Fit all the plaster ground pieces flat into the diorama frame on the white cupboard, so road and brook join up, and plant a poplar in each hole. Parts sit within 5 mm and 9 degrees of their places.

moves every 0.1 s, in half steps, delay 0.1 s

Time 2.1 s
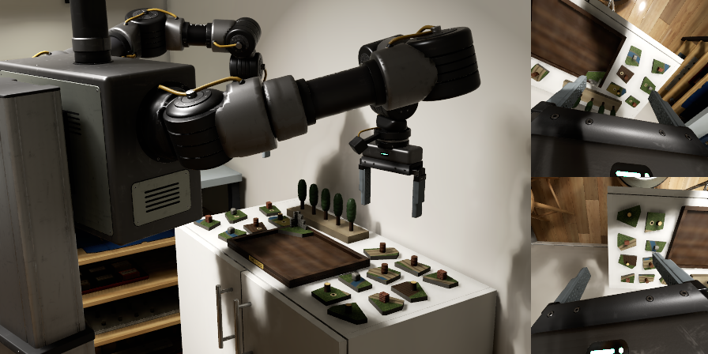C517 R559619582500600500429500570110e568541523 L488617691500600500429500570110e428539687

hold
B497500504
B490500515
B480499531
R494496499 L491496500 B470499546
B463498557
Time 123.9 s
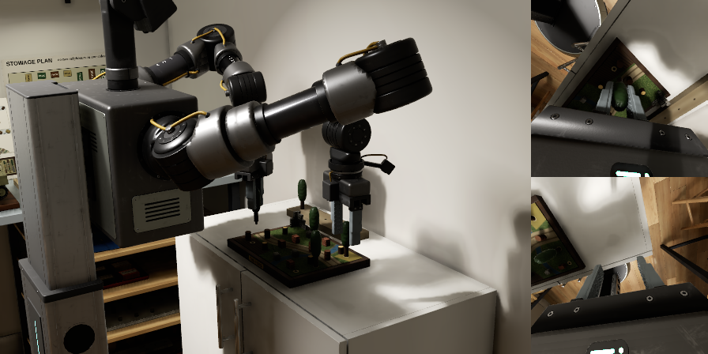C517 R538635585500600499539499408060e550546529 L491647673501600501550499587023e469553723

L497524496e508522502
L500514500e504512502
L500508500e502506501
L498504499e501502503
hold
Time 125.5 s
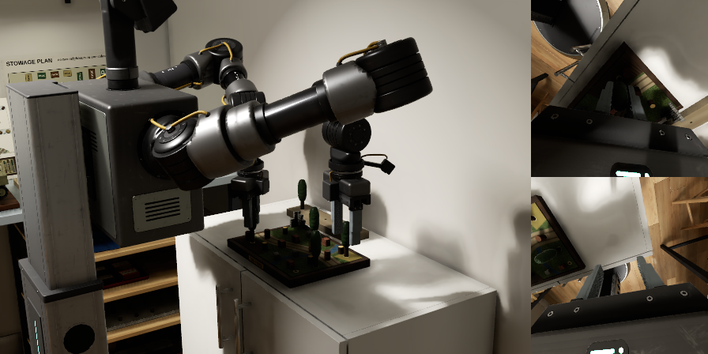C517 R538635585500600499539499408060e550545529 L488658670500600500549500587023e472562722

L500502500
hold
hold
L500504500
L500508500
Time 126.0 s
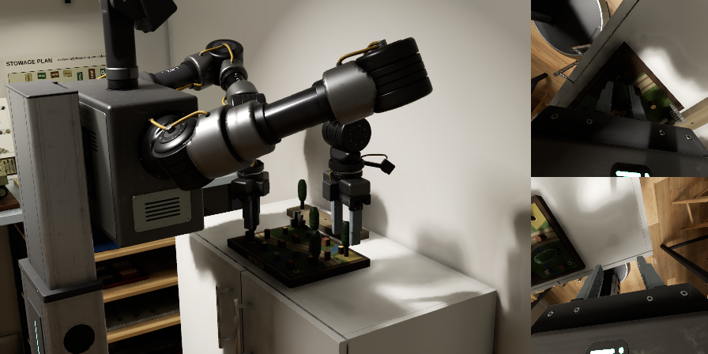C517 R538635585500600499539499408060e550545529 L488659670500600500549500587023e472562722

L500508500
L500504500500500500514
L500500500500500500512
hold
L500496500
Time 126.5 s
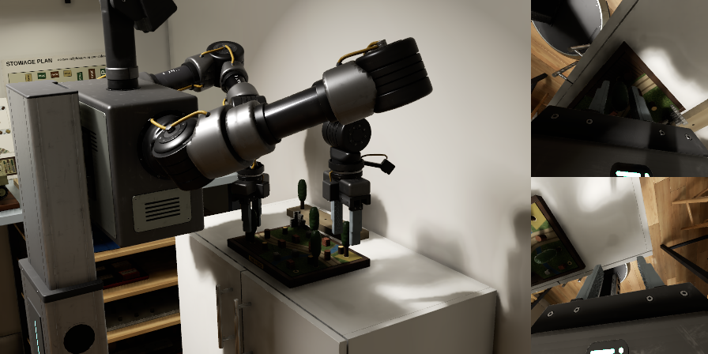C517 R538635585500600499539499408060e550545529 L488660670500600500549500587037e473564722

L500490500
L498476499
L497460501500500500505
L501438503
L505428509
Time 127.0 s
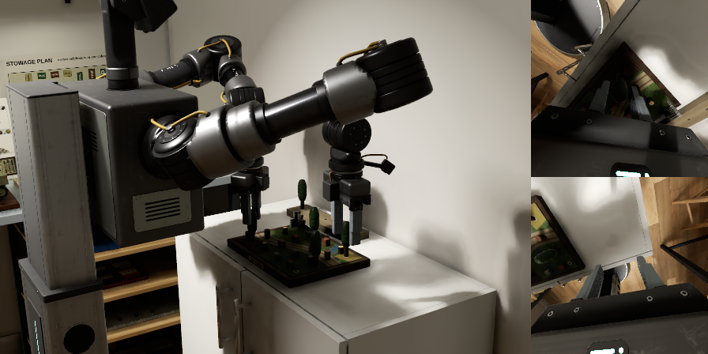C517 R538635585500600499539499408060e550545529 L488654670500600500549500587035e471560722

L514446527e470454516
L527476549e469480527
L543494579e463498538
L555500601e462506541
L560498612e466506537
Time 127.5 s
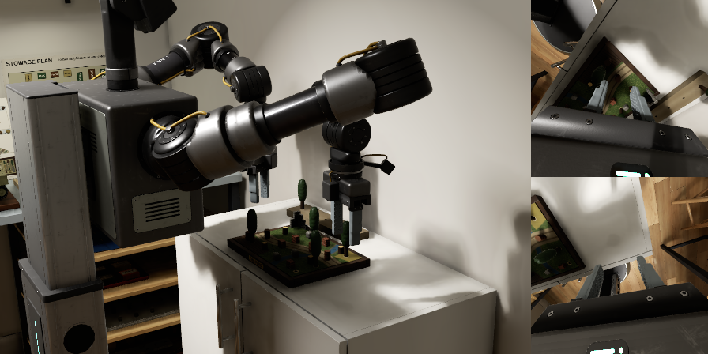C517 R538635585500600500539500408060e550546529 L495644683500600500549500587040e464551727

L563498616e475508528
L564500614e485506517
R500500500 L565500617e495506506
L565500617e505508498
L562500613e517510488
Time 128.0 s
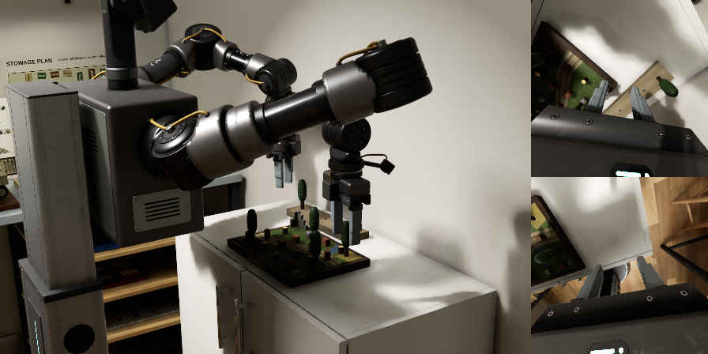C517 R538635585500600499539499408060e550545529 L510644710499600500549501587040e458553734

L555500601
L547498581
L531498551
L516500526
L506502510
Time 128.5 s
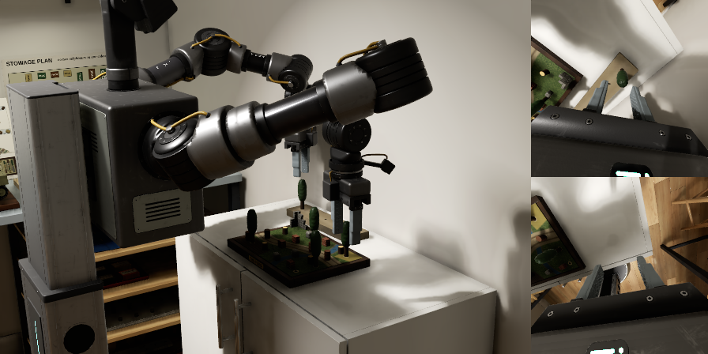C517 R538635585500600499539499408060e550545529 L523644734500600500549501587040e463556730

L501504503
L500504500
hold
hold
hold
L498514499
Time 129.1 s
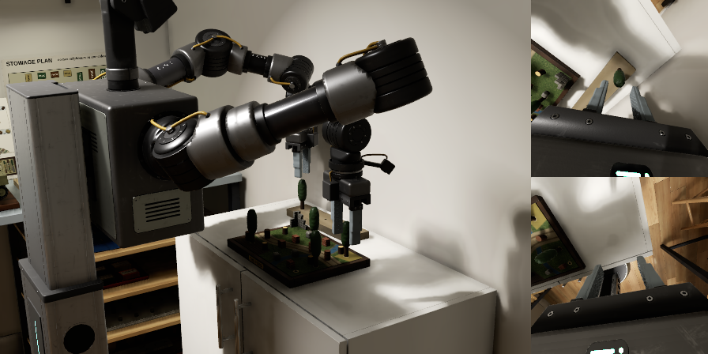C517 R538635585500600499539499408060e550546529 L523644735500600500549500587040e464557730

L497530501500502500500
L499544502
L502550501
L500552500
L500546500
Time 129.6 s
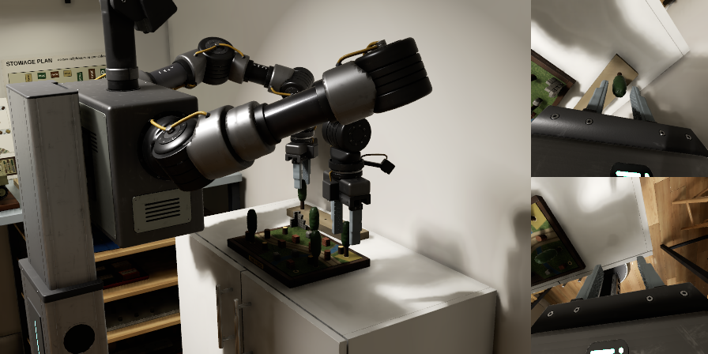C517 R538635585500600499539499408060e550546529 L523654735500600500550500587040e465562730

L500532500
L498520499
L500508500
hold
hold
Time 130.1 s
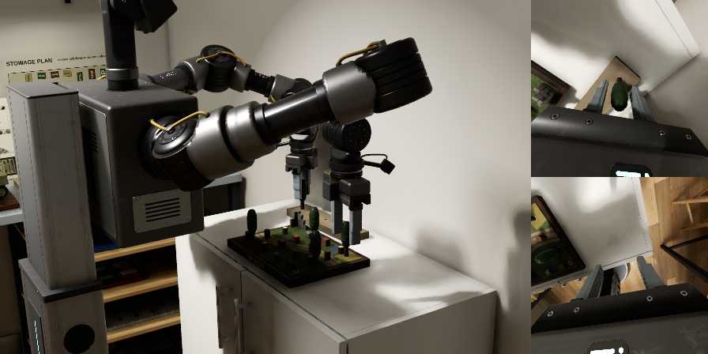C517 R538635585500600499539499408060e550546529 L523660735500600500550500587040e465567731

L500500500500500500460
hold
hold
hold
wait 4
L498482499
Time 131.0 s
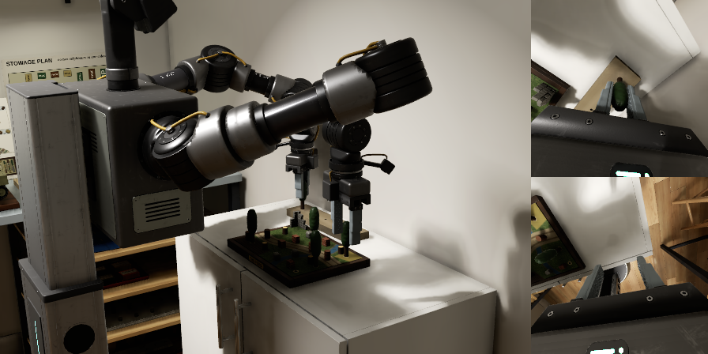C517 R538635585500600499539499408060e550546529 L523660735500600500550500587023e466567731

L498466499
L499458497
L499462488e498470495
L497464465e496466494
L495464437
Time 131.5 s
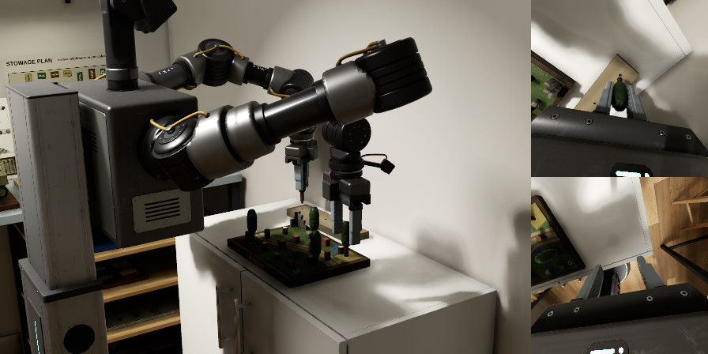C517 R538635585500600499539499408060e550545529 L523653734500600500550500587023e464562731

L491462406
L488462385
L487466373
L487472369e522476464
L488484367e531482455
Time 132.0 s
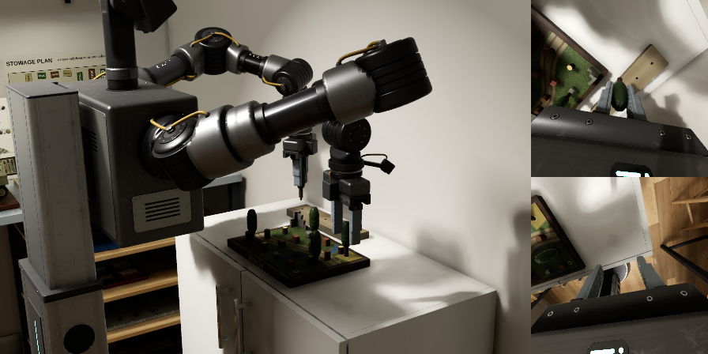C517 R538635585500600499539499408060e550545529 L521644710500600501550499587023e465555727

L490494368e536482446
L489504369e540484437
L488510367497500501500e544492430
L487510369
L487510369
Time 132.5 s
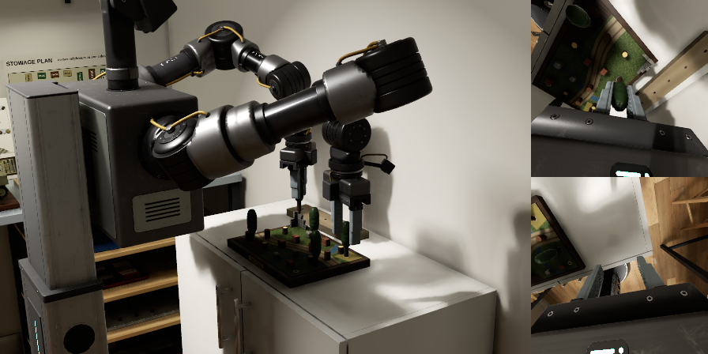C517 R538635585500600499539499408060e550545529 L518642675500600500550500587023e475550712

L488512367
L489512369
L488510371e535510401
L489512378e528508402
L492514400
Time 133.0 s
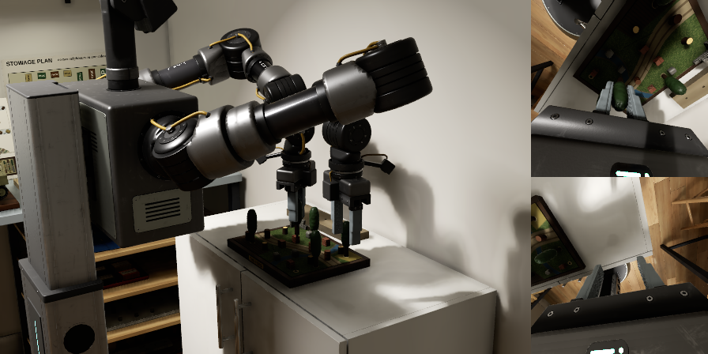C517 R538635585500600499539499408060e550545529 L515645641500600500550500587023e486554690

L492516427
L495524460
L499530484
L499524497
L500514500
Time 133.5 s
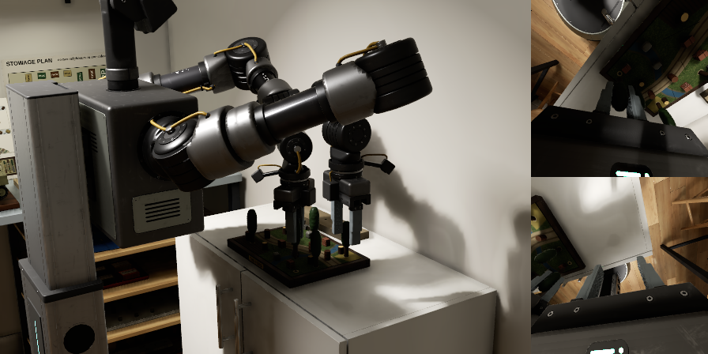C517 R538635585500600499539499408060e550546529 L514651624500600500550500587023e490558675

L500508500
hold
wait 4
L499500502
hold
hold
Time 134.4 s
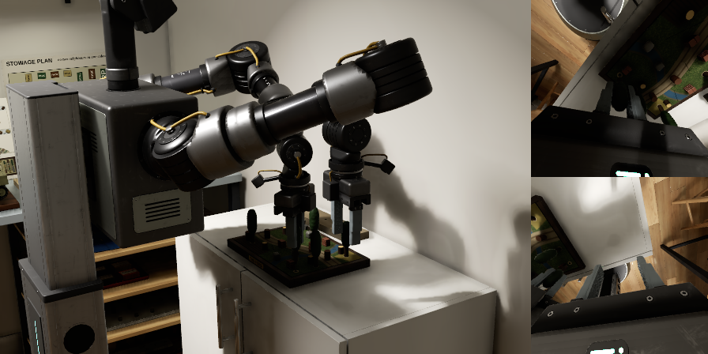C517 R538635585500600499539499408060e550546529 L514653624500600500550500587023e491560675

hold
L499508502
L499516502
L499518502
L500516500
L498514499
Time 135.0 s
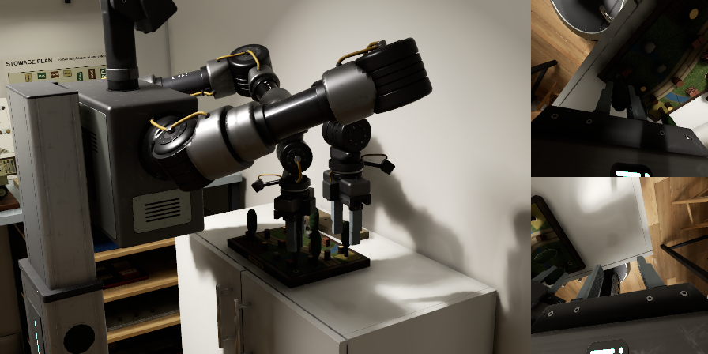C517 R538635585500600499539499408060e550546529 L514656624500600500550500587023e491562676

L498512499
L500508500
L499506502
hold
hold
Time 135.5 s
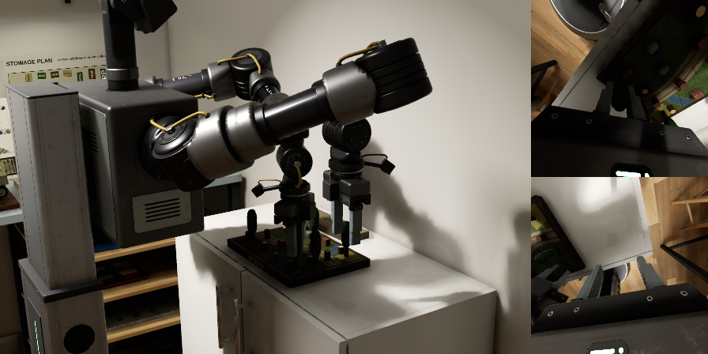C517 R538635585500600500539499408060e550546529 L514659624500600499550501587023e491564676

hold
L499504502
L499506502
L499506502
L499504502502498501514
L499502502502498501512
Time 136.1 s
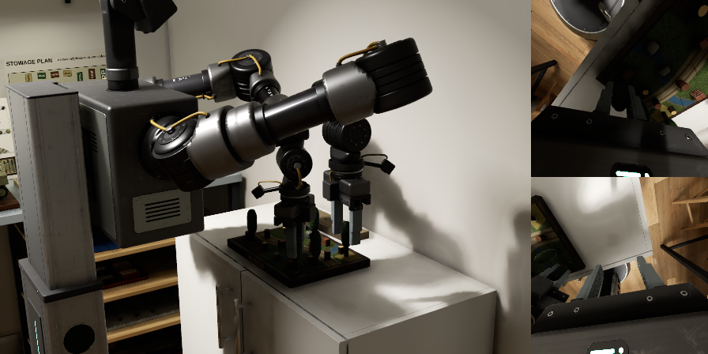C517 R538635585500600500539500408060e550546529 L514660624500600499550501587023e492565676

hold
L499496502
L500490500
L500476500
L498458499500500500525
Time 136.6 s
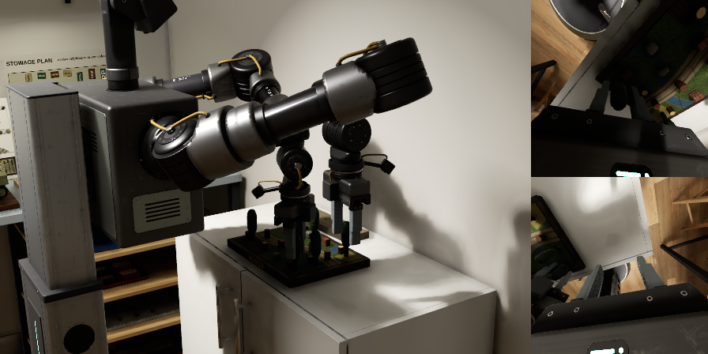C517 R538635585500600499539499408060e550546529 L514659624500600500549500587035e492564675

L497438501e488450505
L496426509
L486440529
L470468552500502500500
L455484582
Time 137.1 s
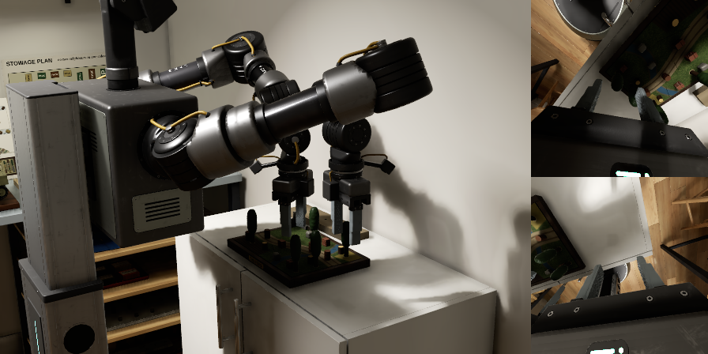C517 R538635585500600499539500408060e550545529 L513645625500600500549500587060e488553679

L444488604
L436488616e454482616
L432488618e443480615
L432488618e433484612
L435488617e424490612
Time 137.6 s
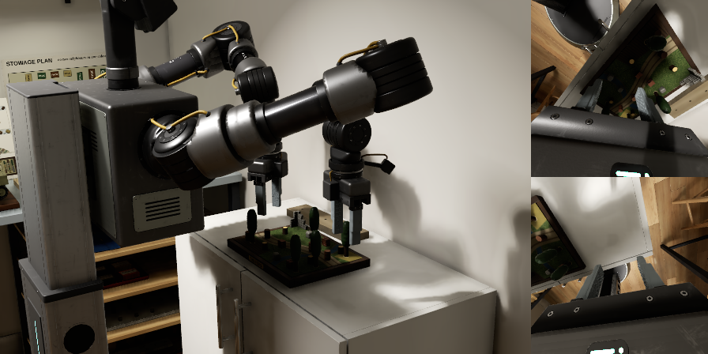C517 R538635585500600499539500408060e550545529 L498641652501600500550500587060e478549706

L435488617e415492608
L434490619e404488600
L434490619e391474589
L437488614e385476579
L442486599
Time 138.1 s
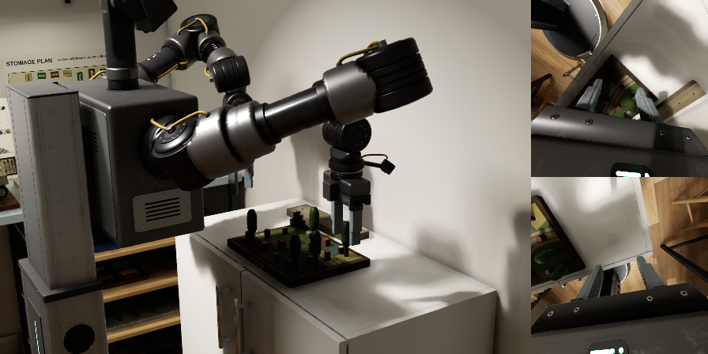C517 R538635585500600499539500408060e550545529 L481638683500600500550500587060e454545733

L453488582
L471490555
L486494529
L495496511
hold
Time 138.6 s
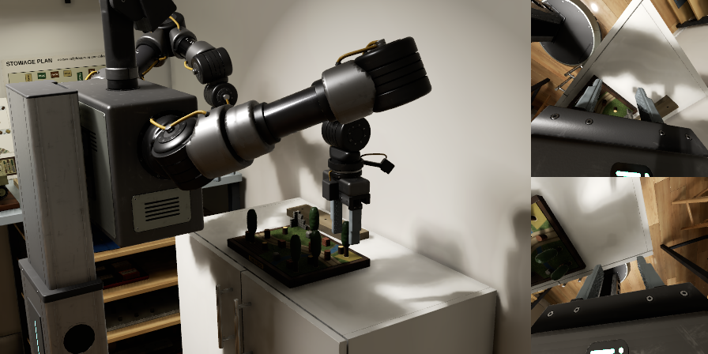C517 R538635585500600499539499408060e550545529 L470635701500600499550500587060e433545745

hold
hold
hold
hold
hold
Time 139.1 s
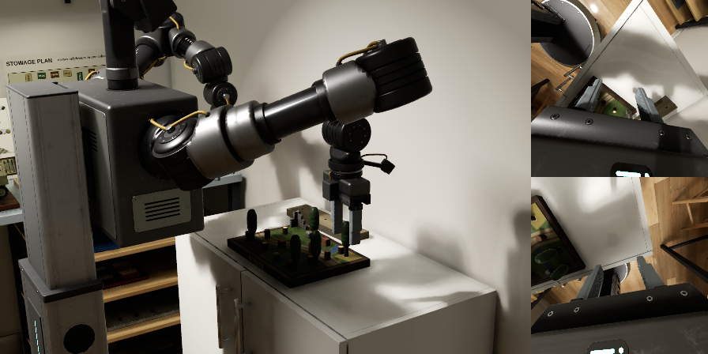C517 R538635585500600499539499408060e550545529 L470635702500600500550500587060e433545746

hold
hold
hold
hold
hold
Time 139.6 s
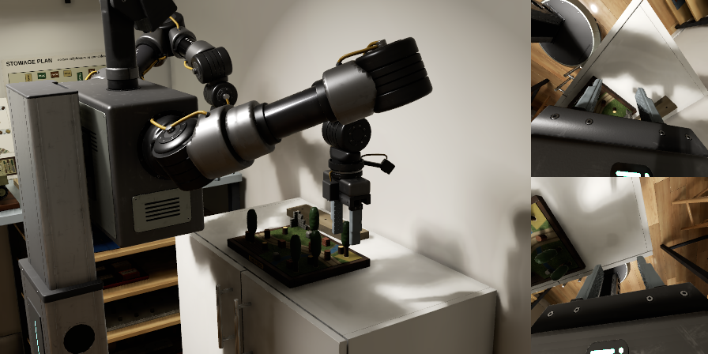C517 R538635585500600499539499408060e550545529 L470635702500600500550500587060e433545746

hold
